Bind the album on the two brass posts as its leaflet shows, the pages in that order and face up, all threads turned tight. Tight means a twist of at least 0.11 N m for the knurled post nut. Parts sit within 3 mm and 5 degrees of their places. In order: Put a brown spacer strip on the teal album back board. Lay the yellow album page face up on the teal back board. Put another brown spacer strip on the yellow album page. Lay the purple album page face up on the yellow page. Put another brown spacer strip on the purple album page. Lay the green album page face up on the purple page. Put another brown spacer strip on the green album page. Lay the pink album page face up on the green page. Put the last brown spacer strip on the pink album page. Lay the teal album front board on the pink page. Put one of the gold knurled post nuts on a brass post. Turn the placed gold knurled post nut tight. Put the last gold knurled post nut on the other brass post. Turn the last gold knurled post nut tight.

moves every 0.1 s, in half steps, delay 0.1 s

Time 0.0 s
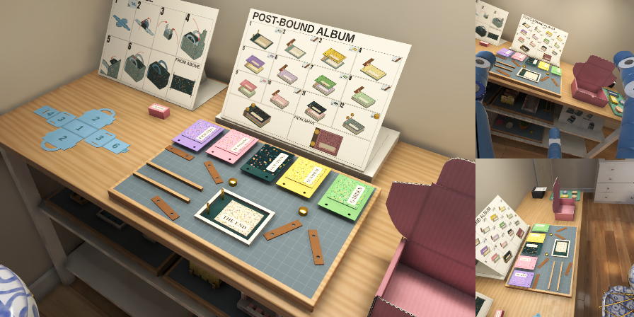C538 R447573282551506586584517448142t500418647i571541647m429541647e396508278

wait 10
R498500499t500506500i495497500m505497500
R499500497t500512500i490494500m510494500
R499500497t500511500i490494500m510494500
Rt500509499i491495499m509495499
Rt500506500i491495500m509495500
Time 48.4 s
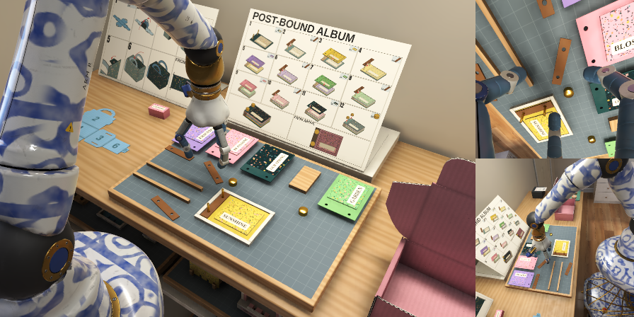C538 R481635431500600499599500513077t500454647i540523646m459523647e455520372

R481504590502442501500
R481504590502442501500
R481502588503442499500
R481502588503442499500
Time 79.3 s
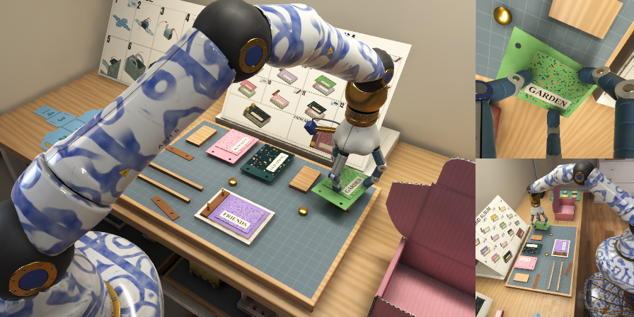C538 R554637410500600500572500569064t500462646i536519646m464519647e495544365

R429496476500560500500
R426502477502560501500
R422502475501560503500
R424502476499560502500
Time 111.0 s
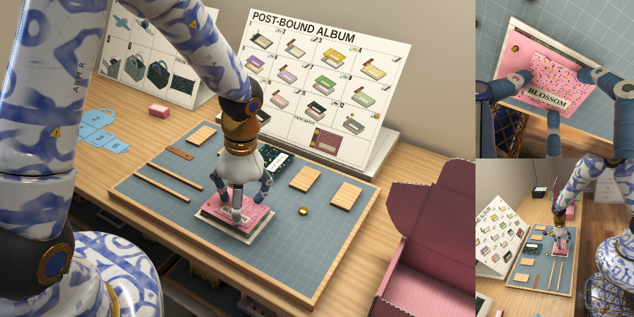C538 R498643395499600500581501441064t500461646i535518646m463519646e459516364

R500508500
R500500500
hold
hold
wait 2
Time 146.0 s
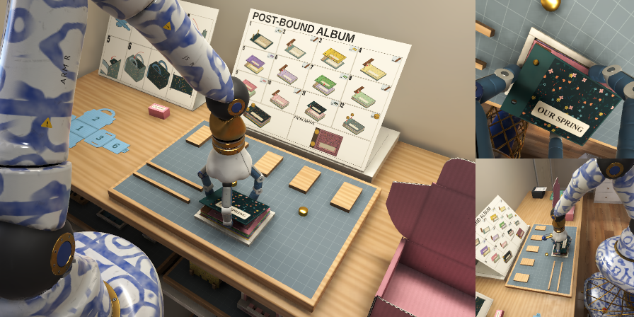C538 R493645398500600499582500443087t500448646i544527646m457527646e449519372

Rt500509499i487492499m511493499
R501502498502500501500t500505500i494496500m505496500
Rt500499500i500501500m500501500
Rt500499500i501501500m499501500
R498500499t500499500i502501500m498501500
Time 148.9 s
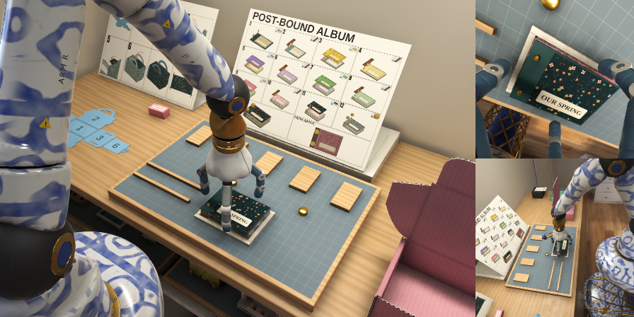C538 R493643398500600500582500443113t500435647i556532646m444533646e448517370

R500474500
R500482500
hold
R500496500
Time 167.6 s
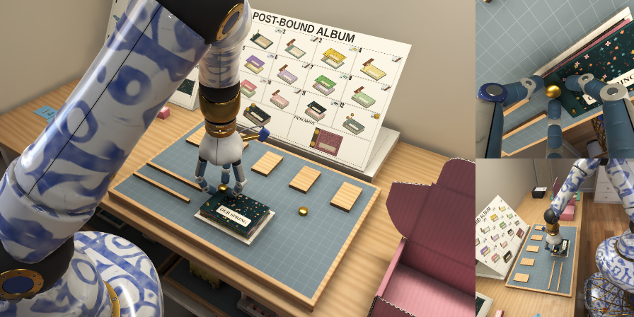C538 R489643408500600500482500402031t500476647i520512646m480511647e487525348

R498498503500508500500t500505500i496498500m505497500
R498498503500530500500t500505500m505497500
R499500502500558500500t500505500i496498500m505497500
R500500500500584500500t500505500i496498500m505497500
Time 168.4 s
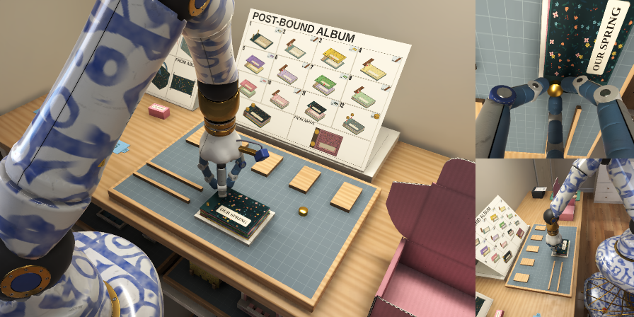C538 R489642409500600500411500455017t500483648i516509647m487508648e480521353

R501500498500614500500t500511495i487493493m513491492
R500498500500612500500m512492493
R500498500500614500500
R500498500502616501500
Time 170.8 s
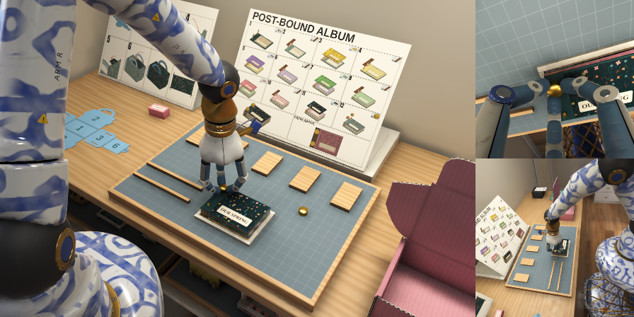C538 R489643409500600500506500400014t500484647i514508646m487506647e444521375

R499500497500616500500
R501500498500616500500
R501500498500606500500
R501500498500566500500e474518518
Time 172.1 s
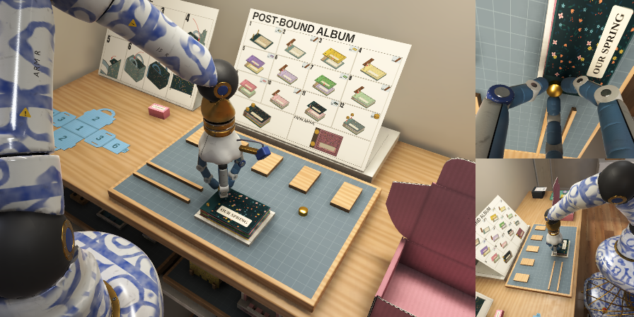C538 R488642408500600501426501433019t500482647i515509646m485507647e432527383

R500500500498394499500t500495499i505503500m495504499e536476472
R499500502500386500500m494505499
R499498502500386500500m496503500
R500498500500384500500
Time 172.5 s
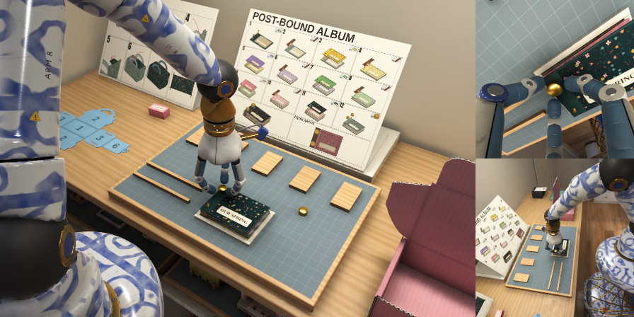C538 R488642408500600500494500400029t500477646i519511646m480511646e439522378

R500498500498384499500
R502500501498384499500
R501500503500386500500
R501500503500384500500
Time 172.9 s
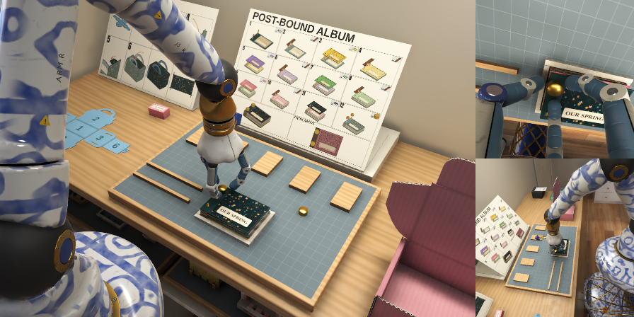C538 R488642409501600500572500431031t500477646i520512646m479511647e445520373

R502498501500386500500
R500498500500386500500
R500500500498386499500
R500500500498386499500
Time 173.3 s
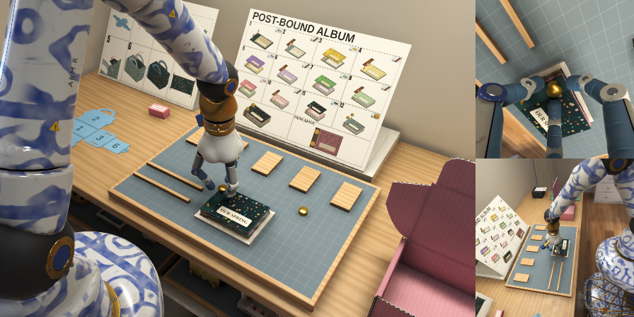C538 R488642409501600501600499509031t500477646i520512646m479511647e452518369

R501500503498384499500
R502500501499386502500
R500500500499386502500
R500498500500386500500
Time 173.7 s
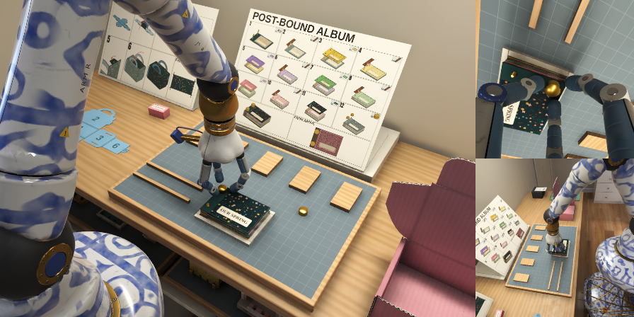C538 R489642409500600500559500581031t500477646i520512646m479511647e458517366

R500498500498386499500
R500500500498384499500
R500502500500386500500
R498500499500386500500
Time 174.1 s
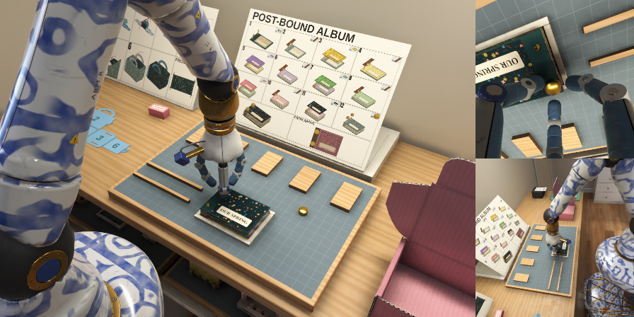C538 R489642409500600500467500594031t500477646i520512646m479511647e465517361

R498500499498386499500
R500500500498386499500
R501500498500384500500
R501500498500384500500
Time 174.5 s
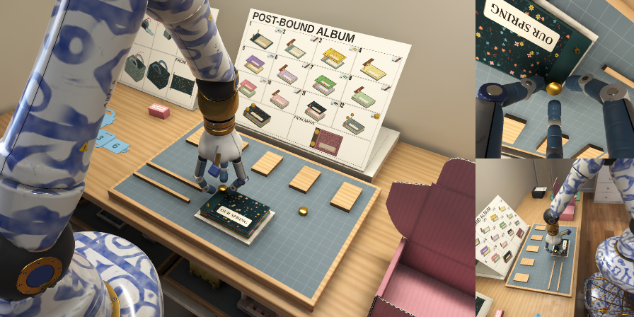C538 R489642409500600500412500547031t500477646i520512646m479511647e469518359

R500500500500384500500
R500500500500384500500
R500500500500386500500
R500500500500386500500
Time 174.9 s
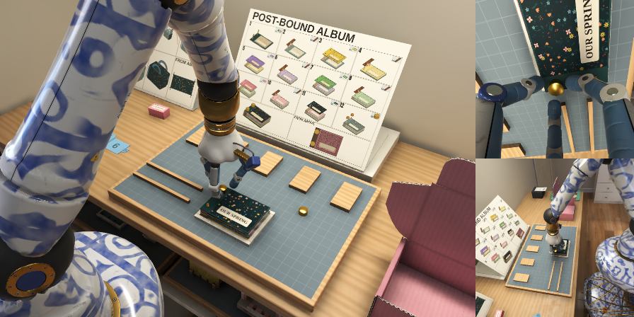C538 R489642409500600500407500464031t500477646i520512646m479511647e476520355

R500500500501386498500e525508484
R498502499501386498500
R498502499498392499500e540522477
R501500498498432499500
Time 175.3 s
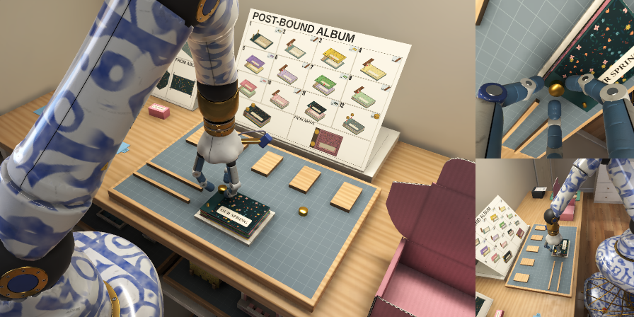C538 R488642409501600500465501406031t500477646i520512646m479511647e482522351

R503500499500474500500
hold
hold
R500500500500504500500t500502500i498499500m503499499e507502495
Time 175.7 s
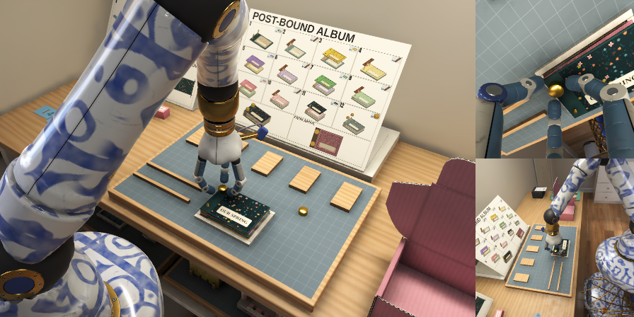C538 R489642409501600500485500401031t500477646i520512646m479511647e486524349

R499498497500508500500t500504500i496497500m505497499e512504491
R499498497502530501500m505498500e506502494
R501500498502556501500t500504500i496497500m504498500
R500500500500586500500t500504500i496498500m504498500
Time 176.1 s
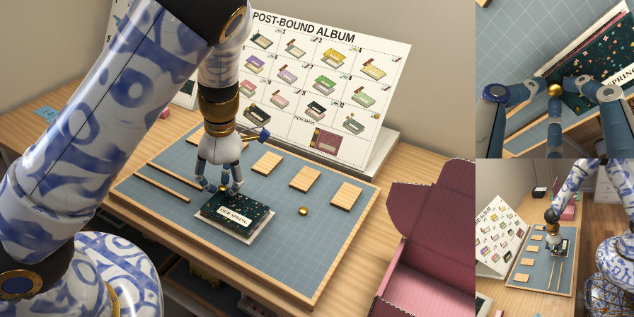C538 R489642408500600501469501405022t500481646i517510646m484509646e488525348

R499500502500604500500t500504500i496498500m504497500
R499500502500612500500t500504500i496498500m502499500
R500498500500616500500t500502499i496498498m503498498e461484524
R500500500502616501500t500505497i491496495m507495495
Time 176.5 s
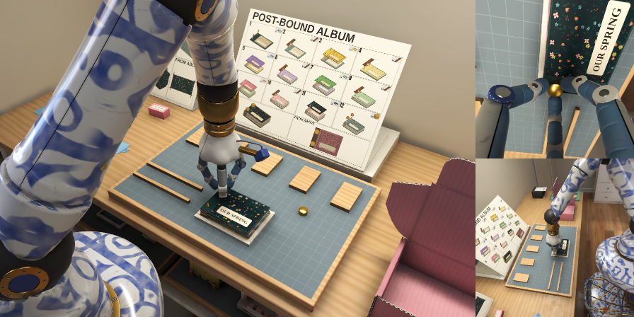C538 R489642409501600500412501453017t500484647i515508647m486508647e482522351

R500500500502616501500t500509495i487494492m512493493
R502498501500616500500m511493494
R500498500499616502500i488495494
R500498500502616501500
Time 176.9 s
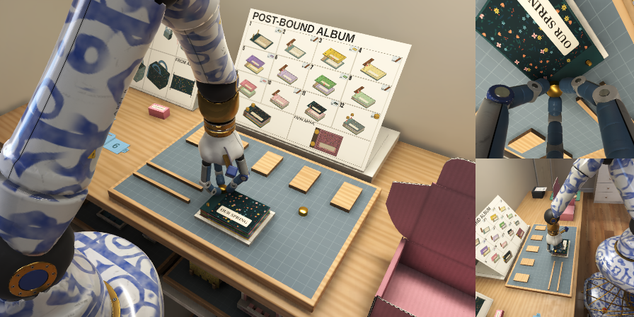C538 R489642409501600500407500536015t500484646i514507646m487508646e474519356

R500498500502616501500
R500500500500616500500
R500500500499616502500
R500498500500614500500
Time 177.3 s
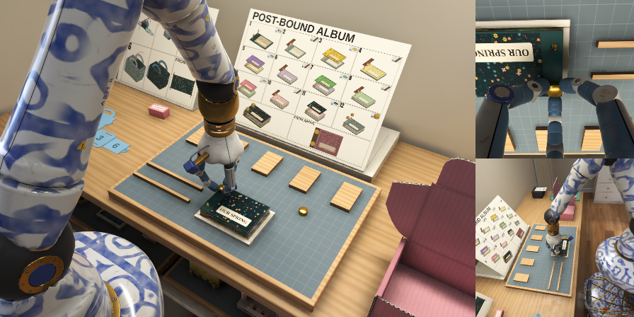C538 R489643409501600500467500594015t500484646i514507646m487508646e468518360

R500498500502616501500
R500500500502616501500
R500500500500616500500
R500498500500614500500
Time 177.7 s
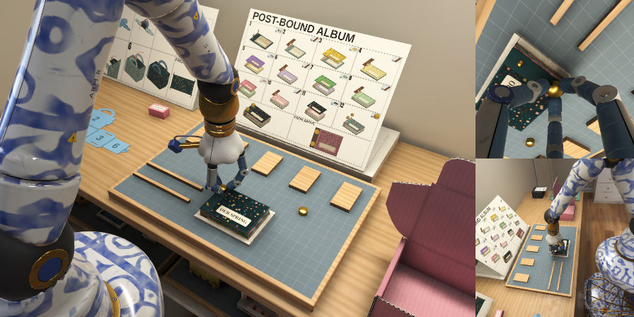C538 R489643409500600500550500587015t500484646i514507646m487508646e463517363

R498498499502614501500
R499500497502618501500
R501500498500616500500
R500500500500616500500
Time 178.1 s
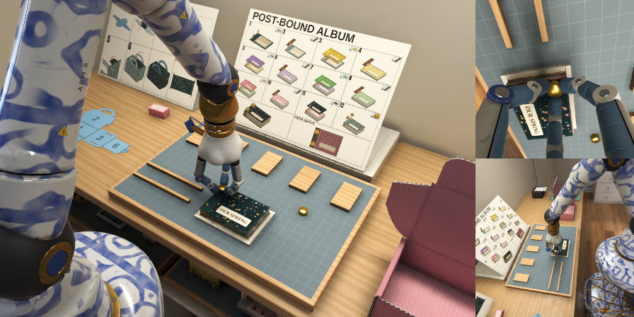C538 R488643408500600500598500518015t500484646i514507646m487508646e457517367

R498498499500614500500
R499498497502616501500
R499500497502616501500
R499500497500616500500
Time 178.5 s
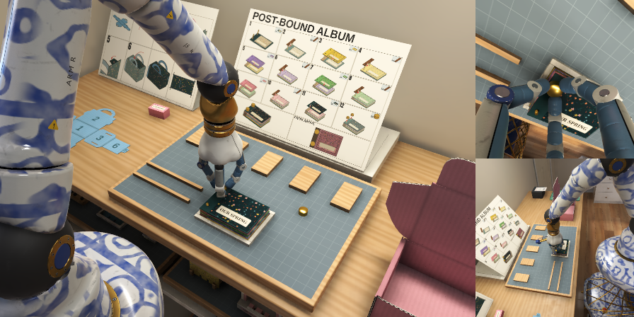C538 R488643408500600501578501438015t500484646i514507646m487508646e451518370

R499500497500616500500
R499500497500616500500
R499500497500616500500
R499500497500616500500
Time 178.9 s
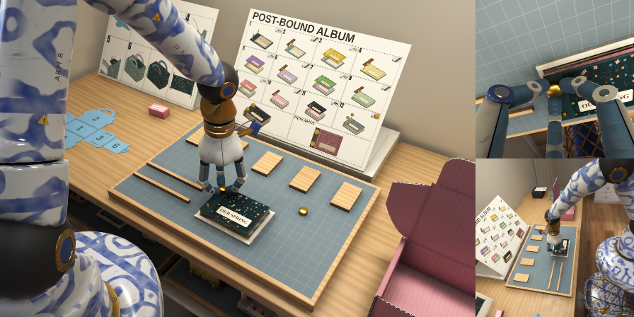C538 R488643408500600500504500400015t500484646i514507646m487508646e445520374

R499500497500616500500
R499500497500618500500i488497494m510493494
R499500497500608500500e455526532
R499500497500568500500
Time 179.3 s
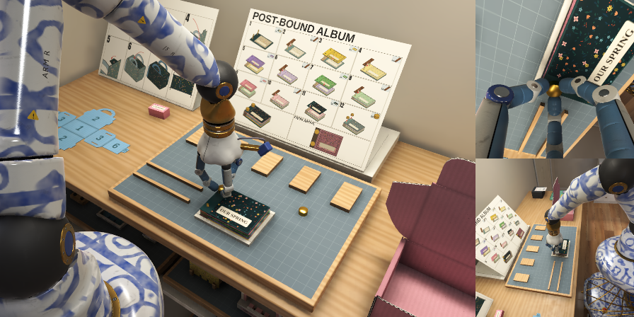C538 R488643408500600500427500432015t500484646i513507646m487507646e437523379

R499500497500524500500
R499500497
R499500497500500500500i490495495m512495494
hold
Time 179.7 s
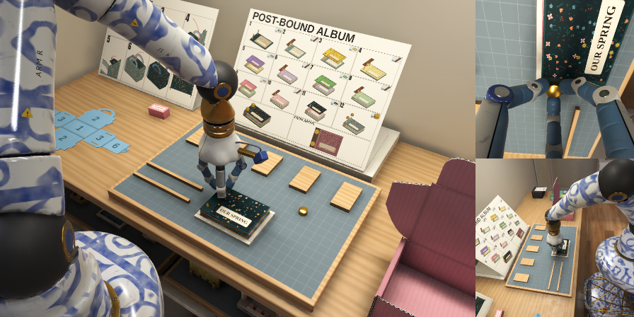C538 R488643408500600501415501448015t500484646i512508645m486507646e433526382

Rt500507497i493496497m509496496e494504503
R499498497t500502499i497499499m503498499
R499496497500492500500t500499500i500501500m499500500e490506506
R499496497500466500500t500499500i501501500e494504503
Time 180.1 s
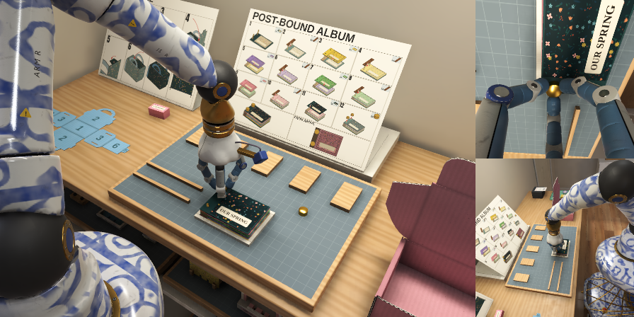C538 R488642408500600501415501448016t500483646i513508646m485507646e432526382

R498498499498438499500t500498500i502501500m499501500
R501498498498410499500t500498500i502501500m498502500
R502500501498394499500t500496500i504503500m496503500e540476474
R502500501498388499500t500496500i505503500m496503500
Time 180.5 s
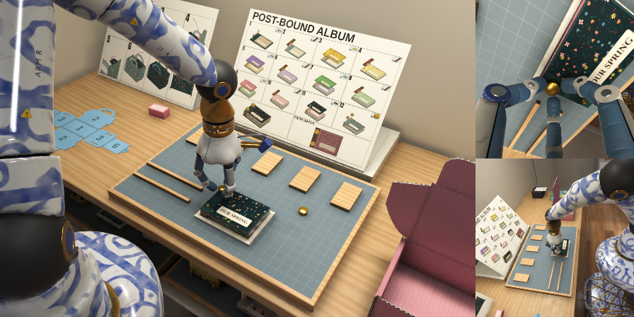C538 R488642407501600500452501412021t500480646i515509646m483508646e433525381

R501498503500384500500m497503500
R499498502500384500500t500499500
R502500501498386499500
R502500501498386499500
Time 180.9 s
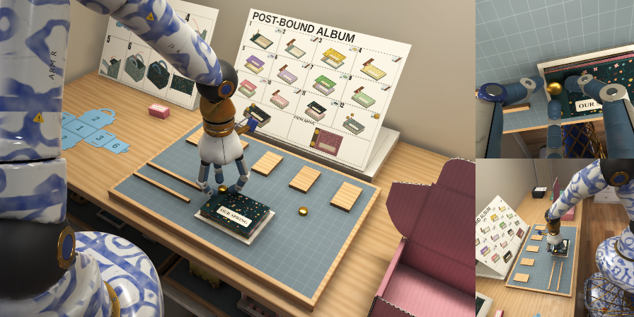C538 R488642408501600500534500406030t500476647i519512646m480511646e442521376

R501498503500384500500
R501498503500384500500
R500500500498386499500i501500500
R500500500498384499500
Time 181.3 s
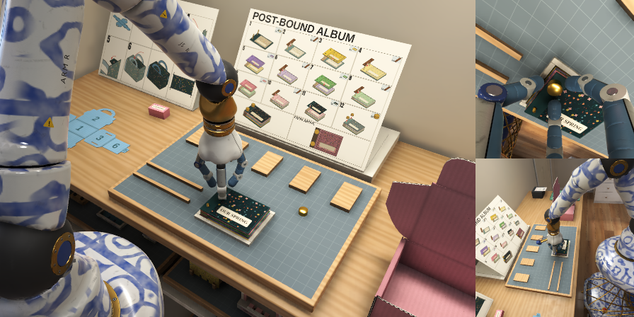C538 R488642408501600500593499465030t500476647i520512646m480511646e448518371

R500500500499384502500
R502500501499386502500
R501498503500386500500
R499498502498384499500
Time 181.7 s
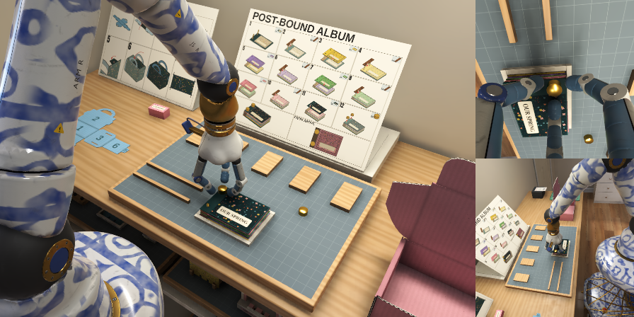C538 R489642408500600500588500547031t500476647i520512646m480511646e455517368

R500500500498384499500
R500500500500384500500
R500500500500386500500
R500500500498386499500
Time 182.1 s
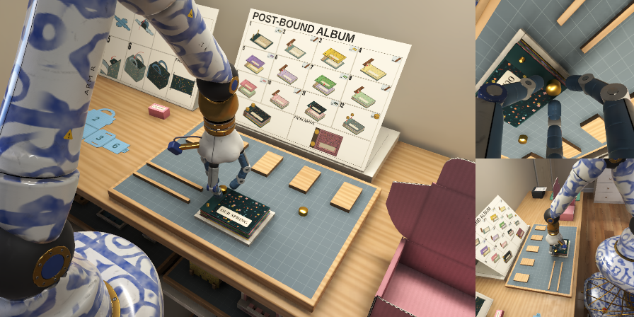C538 R489642409500600501522499598031t500476647i520512646m480511646e460517364

R500500500498384499500
R500500500500386500500
R500500500500386500500
R500500500498384499500
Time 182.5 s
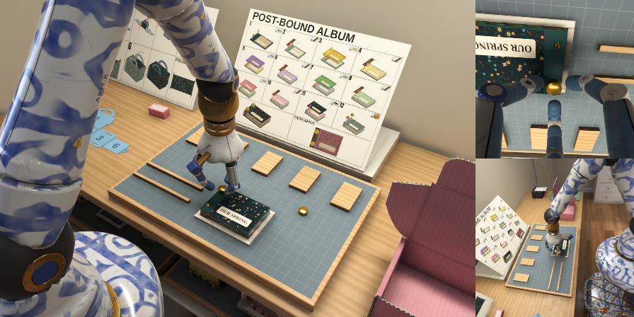C538 R489642409500600501441500580031t500476647i520512646m480511646e466517360

R500500500498384499500
R501500498500386500500
R501500498500386500500
R498500499500386500500
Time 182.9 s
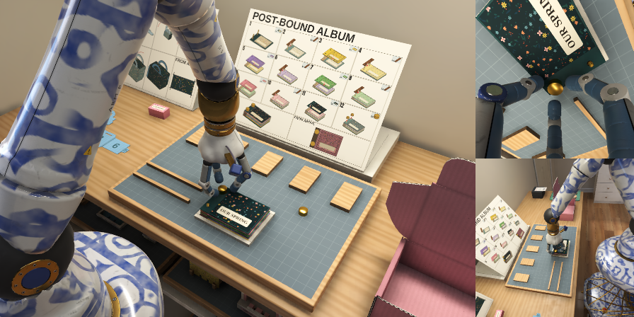C538 R489642409500600500400500508031t500476647i520512646m480511646e472518357

R500500500498384499500
R500500500498386499500e524508486
R500500500500386500500
R499500497500386500500
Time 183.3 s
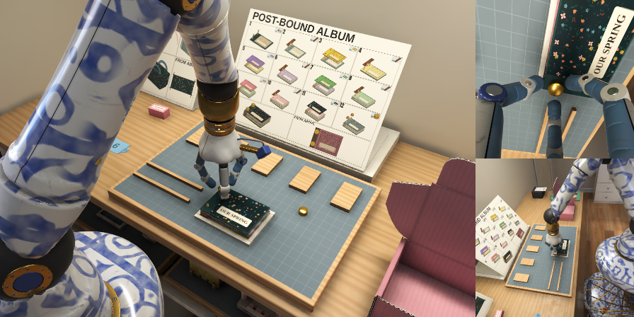C538 R489642409500600500429500430031t500476647i520512646m480511646e478520353

R499502497500392500500e552526469
R500502500500432500500
hold
hold
